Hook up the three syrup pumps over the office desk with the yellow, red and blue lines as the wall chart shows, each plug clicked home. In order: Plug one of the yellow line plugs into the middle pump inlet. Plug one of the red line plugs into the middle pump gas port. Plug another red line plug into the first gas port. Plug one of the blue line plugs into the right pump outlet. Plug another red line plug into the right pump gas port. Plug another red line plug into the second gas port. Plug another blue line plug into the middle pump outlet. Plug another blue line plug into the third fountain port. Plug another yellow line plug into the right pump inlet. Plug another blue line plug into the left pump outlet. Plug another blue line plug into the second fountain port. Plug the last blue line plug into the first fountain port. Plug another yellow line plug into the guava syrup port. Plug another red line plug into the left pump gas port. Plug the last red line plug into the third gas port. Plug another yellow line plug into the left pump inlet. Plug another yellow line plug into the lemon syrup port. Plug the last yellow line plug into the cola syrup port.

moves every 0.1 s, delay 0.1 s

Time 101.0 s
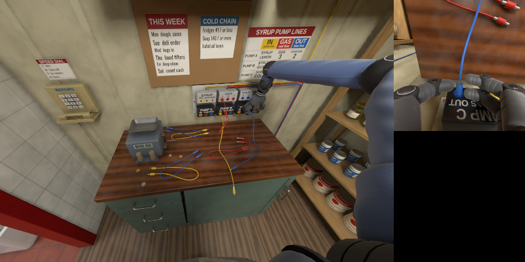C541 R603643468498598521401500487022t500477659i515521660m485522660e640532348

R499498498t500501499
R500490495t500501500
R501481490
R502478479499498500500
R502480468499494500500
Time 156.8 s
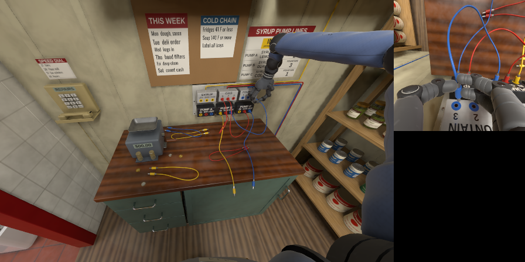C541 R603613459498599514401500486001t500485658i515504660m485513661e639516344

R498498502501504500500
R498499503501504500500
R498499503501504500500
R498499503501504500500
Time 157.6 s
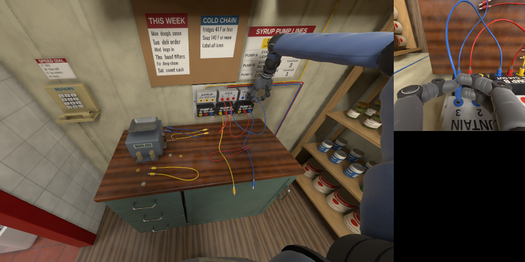C541 R603613463500599516400500495001t500485658i515504660m485513661e638516345

R498498504
R498498503
R498498504m500486493
R498498505t500517490i500487492m500485492
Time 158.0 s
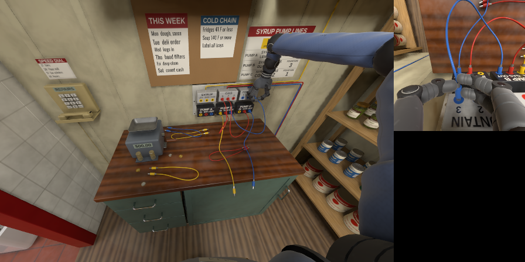C541 R603613465500599516400500495001t500485658i515504660m485513661e636517347

R497498505t500518489i500486491m500483491
R498498505t500519488i500485490m500483490e492501506
R498498506e491501507
R498497507e491502507
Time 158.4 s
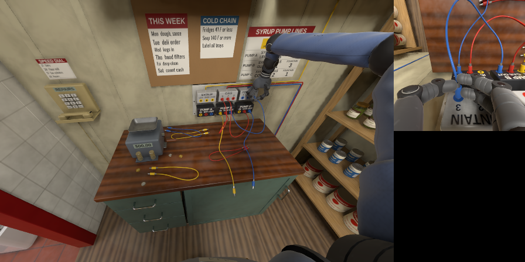C541 R603613467500599516400500495001t500485658i515503660m485513661e634517349

R498498506e492502506
R498497502
R498497501
hold
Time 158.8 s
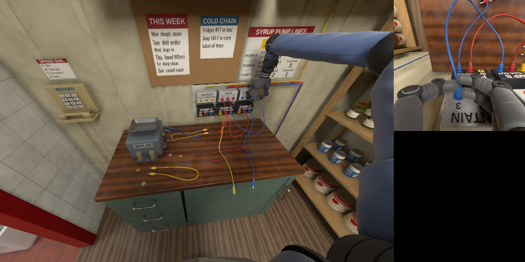C541 R603614468500599516400500495001t500485659i515503660m485513661e633516349

hold
R499498499
hold
hold
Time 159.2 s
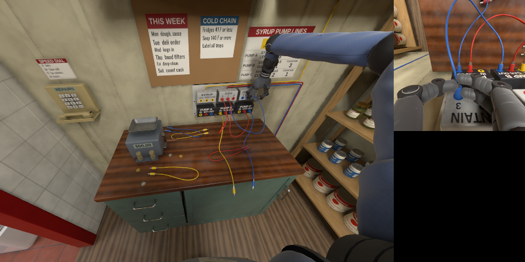C541 R603614468500599517400500495001t500485659i515503660m485513661e634516349

hold
R499498498
hold
hold
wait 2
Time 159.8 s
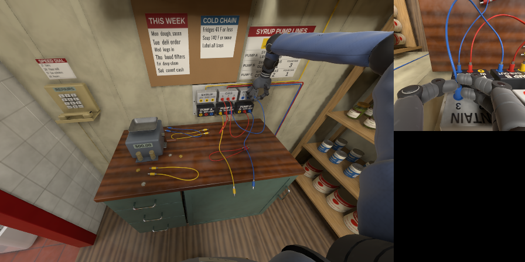C541 R603614467500599516400500495001t500485658i515503660m485513661e634516348

Rt500512492i500494494m500489493
Rt500500498i500508498m500500497
Rt500493501i500517500m500507499
Rt500492502i500515500m500508500
Rt500492502i500512501m500508501
Rt500497499i500505500m500503500
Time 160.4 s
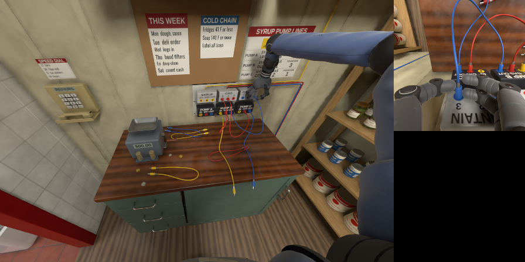C541 R603614467500599516400500495015t500480659i515517660m485518660e634516348

Rt500500499i500501500
R499496498m500499500
R499486493
R498476485500501500500
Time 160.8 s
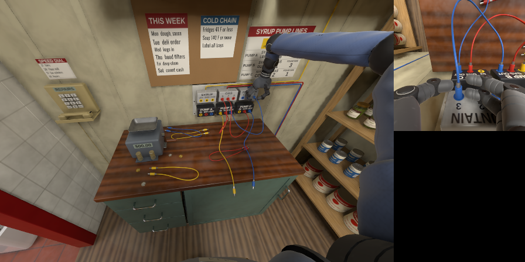C541 R603613467500599516400500495021t500477659i515521660m485521660e635515347

R494476472500503501500
R485482463500506501500e516488482
R466492464500511501500e504484490
R447499470499515501500e491491504
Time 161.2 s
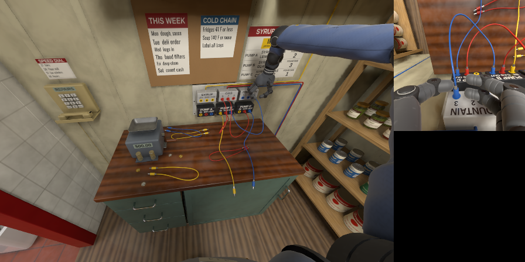C541 R598605455500598517400500503021t500477659i515521660m485521660e641509340

R438504476498517501500e482493512
R436506479499517501500e475488515
R438506479499517501500e474491516
R438505478499517502500e474498518
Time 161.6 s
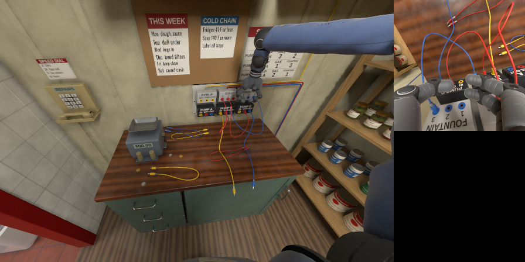C541 R576607446503599517403499524021t500477659i515521660m485521660e635505343

R438505478499516502500e469494519
R437505479500516502500e464487518
R437505480500517502500e462491519
R437506479500517502500e462500521
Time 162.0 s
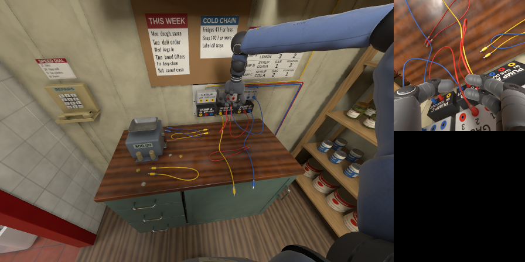C541 R547610436506599515414497551021t500477659i515521660m485521660e617499352

R439509480500516502500e460498519
R441514480500516502500e455494518
R445523482500517502500e457505520
R451534484500517502500e463520523
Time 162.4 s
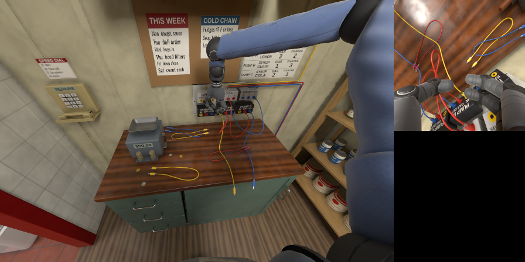C541 R521616428508599514430496571021t500477659i515521660m485521660e599498360

R463547488500517502500e470531523
R476555492500516501500e478537521
R489561497501516501500e485542519
R496561503501517501500e490545517
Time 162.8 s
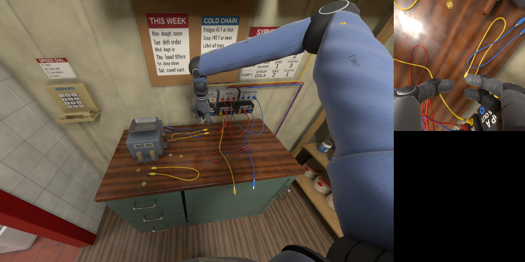C541 R507637424510599511450495586021t500477659i515521660m485521660e587512370

R500560510501517502500e491546515
R501555519502516501500e490546513
R502541529502513501500e490544511
R502526534501509501500
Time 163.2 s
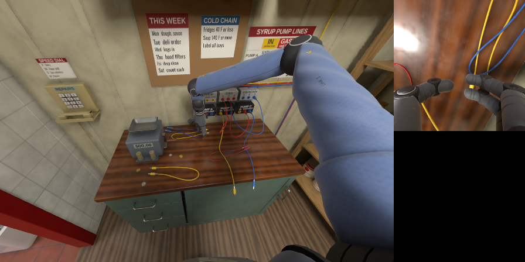C541 R507663430512599509473494596021t500477659i515521660m485521660e582531375

R503513530
R502505521502501500500
R501500511
hold
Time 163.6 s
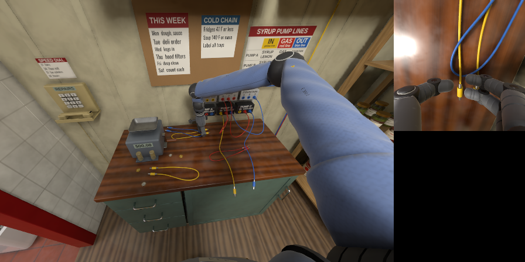C541 R508669441512599509479493598021t500477659i515521660m485521660e578536377

hold
hold
hold
hold
R501499499
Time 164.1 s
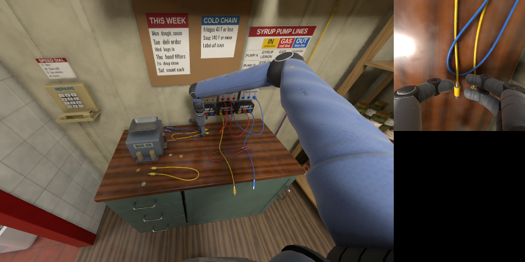C541 R508669442512599510479493597021t500477659i515521660m485521660e579536377

R503500499500499500500
R504501499
R504502500
R504502500500499499500
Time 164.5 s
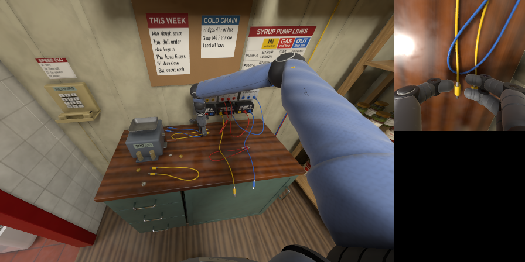C541 R510670442511599510478493597021t500477659i515521660m485521660e580536377

R504502500
R503501499500499500500
R503501499500499500500
R504502499500499500500
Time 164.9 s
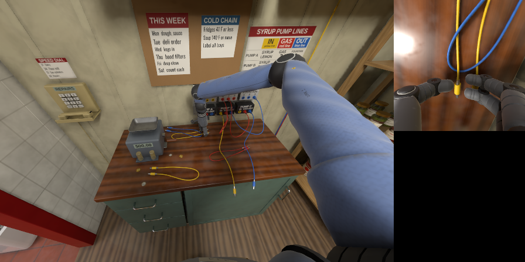C541 R512671443512599510477493597021t500477659i515521660m485521660e581537377

R504503500
R503503500
R502502499
R502502498
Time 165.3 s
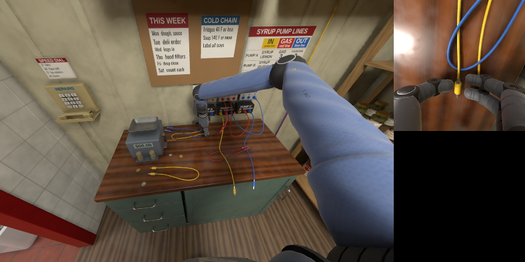C541 R514673443512599510476493597021t500477659i515521660m485521660e582538376

R502501496e500500500
R501501494e500500500
R500500494e501502500
R501500494500502500500e499505501
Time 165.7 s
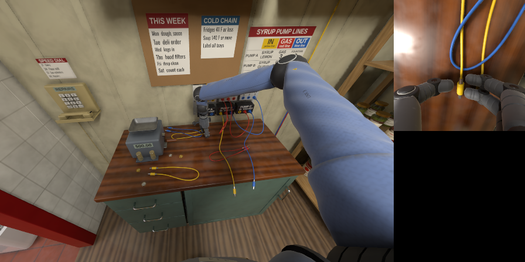C541 R514674441512599510476493597021t500477659i515521660m485521660e582538376

R501499494500504500500e500507501
R500500496500504500500e499507501
R499501498
R498501500
